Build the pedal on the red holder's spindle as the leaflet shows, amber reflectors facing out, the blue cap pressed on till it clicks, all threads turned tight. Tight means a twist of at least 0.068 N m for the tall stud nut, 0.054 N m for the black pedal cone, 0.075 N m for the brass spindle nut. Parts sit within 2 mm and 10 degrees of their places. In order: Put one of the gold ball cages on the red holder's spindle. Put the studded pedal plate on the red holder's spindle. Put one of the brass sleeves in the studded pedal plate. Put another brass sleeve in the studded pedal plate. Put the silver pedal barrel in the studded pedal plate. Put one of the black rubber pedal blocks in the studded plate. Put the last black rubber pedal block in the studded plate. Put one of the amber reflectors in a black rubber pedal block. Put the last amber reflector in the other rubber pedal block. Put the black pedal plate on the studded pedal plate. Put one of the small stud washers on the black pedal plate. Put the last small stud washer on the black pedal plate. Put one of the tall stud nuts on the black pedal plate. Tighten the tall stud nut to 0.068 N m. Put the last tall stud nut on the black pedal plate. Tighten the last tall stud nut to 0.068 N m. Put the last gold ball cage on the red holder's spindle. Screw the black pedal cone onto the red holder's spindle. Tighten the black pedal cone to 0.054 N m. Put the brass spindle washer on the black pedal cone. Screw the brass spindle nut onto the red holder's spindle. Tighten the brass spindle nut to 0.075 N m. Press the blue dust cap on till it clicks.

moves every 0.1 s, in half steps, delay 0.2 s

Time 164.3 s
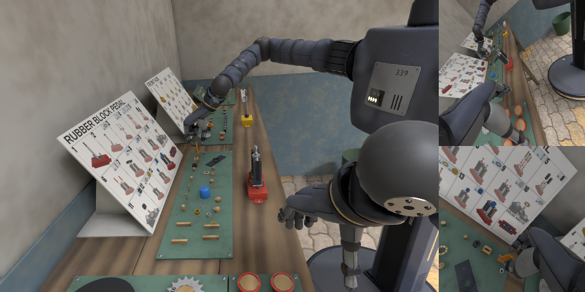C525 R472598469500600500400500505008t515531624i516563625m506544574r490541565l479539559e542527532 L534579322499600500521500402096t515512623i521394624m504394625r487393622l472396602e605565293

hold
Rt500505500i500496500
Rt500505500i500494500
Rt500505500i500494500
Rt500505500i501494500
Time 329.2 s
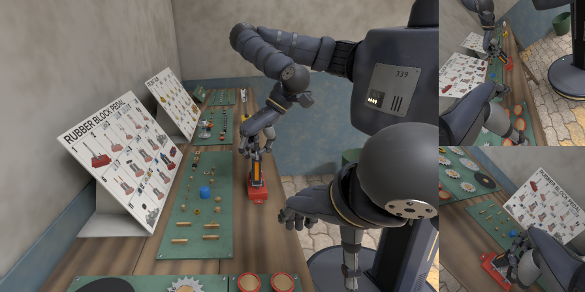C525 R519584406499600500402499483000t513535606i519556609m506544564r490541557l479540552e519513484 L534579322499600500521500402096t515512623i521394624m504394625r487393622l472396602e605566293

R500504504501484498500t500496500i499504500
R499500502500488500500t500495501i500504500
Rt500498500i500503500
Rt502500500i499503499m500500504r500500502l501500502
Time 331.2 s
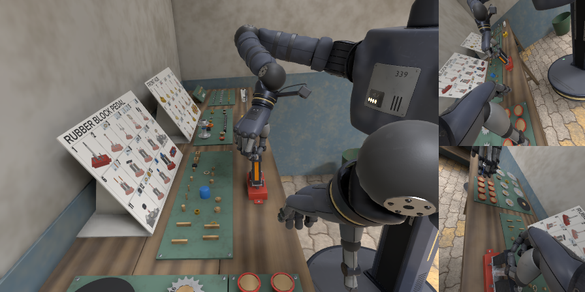C525 R519585406500600500436500424001t517534607i518557609m506544574r491541566l479539559e523515503 L534579322499600500521500402096t515512623i521394624m504394625r487393622l472396602e605566293

Rt502516490i503485490m500500497l501501497
R500498500500502500500t502515491m500500497r500500497
R500500500500520500500t502516491i504484491m500500497r500500497l501500498
R502500501500540500500m500500497l500500498
R502500501500550500500i503484490m500500497r500500497l500500498e488492459
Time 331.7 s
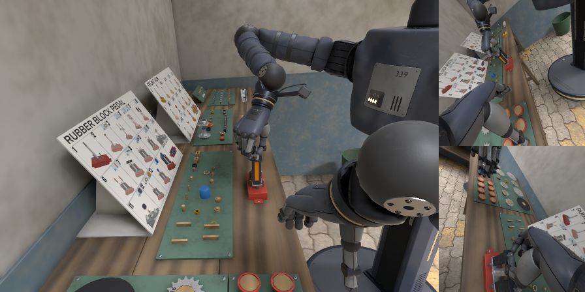C525 R518585406500600500434500425000t518535606i519556607m507544571r490541563l479540556e523515501 L534579323499600500521500402096t515512623i521394624m504394625r487393622l472396602e605566293

R502500501500552500500m500500497l500500498
R502500504500550500500t504517490m500500497r500501497l500501498
R502502504501550498500
R502502504503552499500m500500497r500501497l500501498e489492441
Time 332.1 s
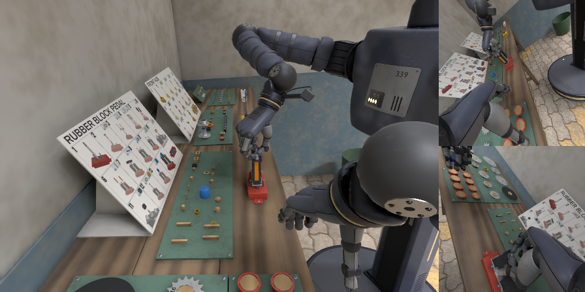C525 R519585406500600500413500450000t515535606i519556608m507544567r490540560l479540554e521514495 L534579322499600500521500402096t515512623i521394624m504394625r487393622l472396602e605566293

R502502504502548501500
R502502504500530500500
Rt506513492i502487492m500501499r500501499l500501499
R501502506501500498500t503505498i501495498m500500501r500501500l500500501
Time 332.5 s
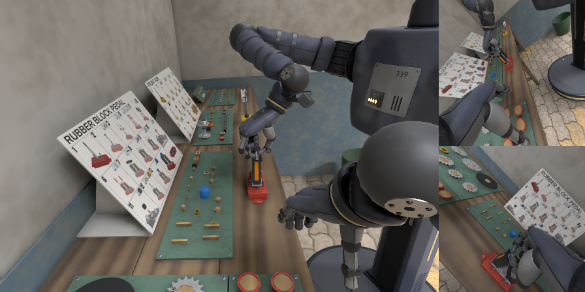C525 R519584406499600500401499487000t513535606i519557608m507544564r490541557l478541552e518513483 L534579322499600500521500402096t515512623i521394624m504394625r487393622l472396602e605566293

R501502506501496498500t500499500i499501500r500500501l500500501
R501502503501496498500t500497500i499502500
R501502503500496500500t499496501i499504500
Rt500496500i500504500
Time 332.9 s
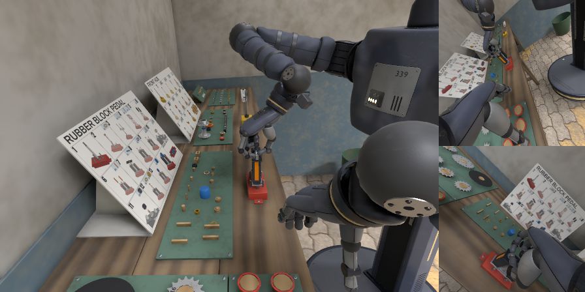C525 R519584406500600500401500488000t514535606i520557609m507544564r490542557l478541552e518513483 L534579322499600500521500402096t515512623i521394624m504394625r487393622l472396602e605566293

Rt500498500
R500500500t502500500i500502500m500499504r500499503l500500502
Rt503500500i499501499m500500506r500499504l501498505
R500498500m500500506
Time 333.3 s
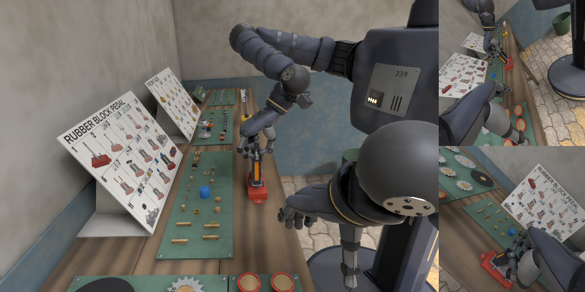C525 R519585406500600500401500486006t513531606i519561608m507544564r490542558l478541552e519514483 L534579323499600500521500402096t515512623i521394624m504394625r487393622l472396602e605566293

R500486500t502500500m500500506l500500503
R499472502500498500500t501496500i499504500r500500502l500500502
R494468506500494500500t501493501i499506500
R485470512500488500500r500500502l501499502
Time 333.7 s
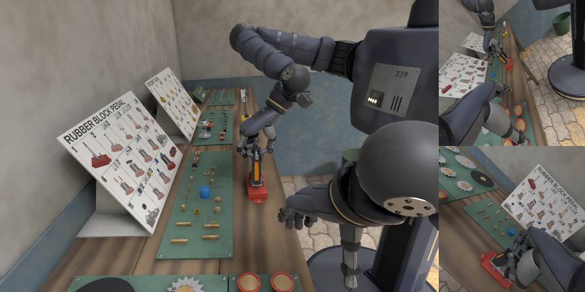C525 R519584406500600500401500486006t516532606i518562608m507543571r490541562l478539557e519513484 L534579323499600500521500402096t515512623i521394624m504394625r487393622l472396602e605566293

R474478524500478500500t500497500r500500502
R462486531500470500500r500500502e521500572
R456492536500466500500r500500502
R456492536500464500500
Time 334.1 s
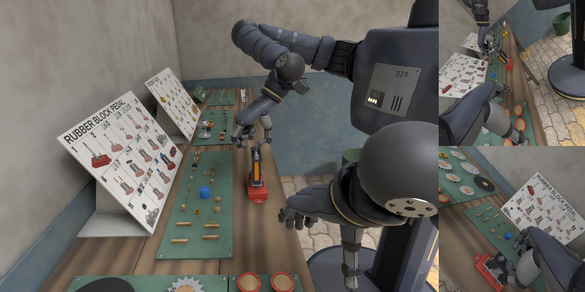C525 R515577410500600500404500474016t517525607i517568608m507543574r490540564l479539559e522511496 L534579322499600500521500402096t515512623i521394624m504394625r487393622l472396602e605566293

R457494535501464498500
R458496533500464500500
R459504531500464500500
R462514531500464500500
